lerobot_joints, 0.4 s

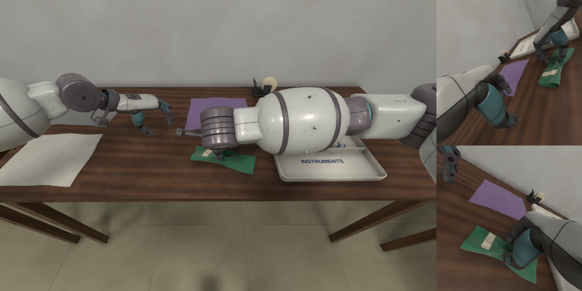R joints 113 33 -96 126 43 -98 109, 619 -12 847, 0 1 -100, 96 -28 -1, 30, tips 22 37 152, 29 83 154, 6 91 154. L joints 107 69 -84 114 88 -37 -7, 704 223 896, 13 -16 -98, -63 75 -21, 60, tips 21 -18 153, 30 -98 154, 5 -98 155. Torso joints 374. Base. Head 0 49. Camera 233 0 1321, 66 0 -75, 0 -100 0
{"right_j1.pos": 112.6, "right_j2.pos": 33.1, "right_j3.pos": -95.5, "right_j4.pos": 126.3, "right_j5.pos": 43.1, "right_j6.pos": -98.4, "right_j7.pos": 109.1, "right_grip.pos": 25, "right_thumb_x.pos": 22.4, "right_thumb_y.pos": 36.9, "right_thumb_z.pos": 152.0, "right_index_x.pos": 29.3, "right_index_y.pos": 83.1, "right_index_z.pos": 153.6, "right_middle_x.pos": 5.9, "right_middle_y.pos": 90.7, "right_middle_z.pos": 153.7, "left_j1.pos": 107.5, "left_j2.pos": 69.0, "left_j3.pos": -84.1, "left_j4.pos": 114.4, "left_j5.pos": 87.8, "left_j6.pos": -36.7, "left_j7.pos": -7.2, "left_grip.pos": 50, "left_thumb_x.pos": 21.3, "left_thumb_y.pos": -18.3, "left_thumb_z.pos": 153.2, "left_index_x.pos": 29.9, "left_index_y.pos": -98.2, "left_index_z.pos": 154.4, "left_middle_x.pos": 5.5, "left_middle_y.pos": -98.2, "left_middle_z.pos": 154.6, "t1.pos": 374.3, "forward.pos": 0.0, "left.pos": 0.0, "turn_left.pos": 0.0, "pan.pos": 0.1, "tilt.pos": 48.6}

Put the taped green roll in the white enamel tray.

{"right_j1.pos": 113.8, "right_j2.pos": 33.1, "right_j3.pos": -95.4, "right_j4.pos": 126.6, "right_j5.pos": 44.5, "right_j6.pos": -98.6, "right_j7.pos": 109.1, "right_grip.pos": 17, "right_thumb_x.pos": 22.5, "right_thumb_y.pos": 41.7, "right_thumb_z.pos": 151.8, "right_index_x.pos": 29.3, "right_index_y.pos": 79.2, "right_index_z.pos": 153.6, "right_middle_x.pos": 5.9, "right_middle_y.pos": 85.6, "right_middle_z.pos": 153.7, "left_j1.pos": 107.5, "left_j2.pos": 69.0, "left_j3.pos": -84.1, "left_j4.pos": 114.4, "left_j5.pos": 87.7, "left_j6.pos": -36.8, "left_j7.pos": -7.2, "left_grip.pos": 50, "left_thumb_x.pos": 21.5, "left_thumb_y.pos": -18.0, "left_thumb_z.pos": 153.2, "left_index_x.pos": 29.9, "left_index_y.pos": -98.4, "left_index_z.pos": 154.4, "left_middle_x.pos": 5.5, "left_middle_y.pos": -98.4, "left_middle_z.pos": 154.3, "t1.pos": 373.8, "forward.pos": -0.1, "left.pos": 0.0, "turn_left.pos": 0.0, "pan.pos": 0.2, "tilt.pos": 48.6}
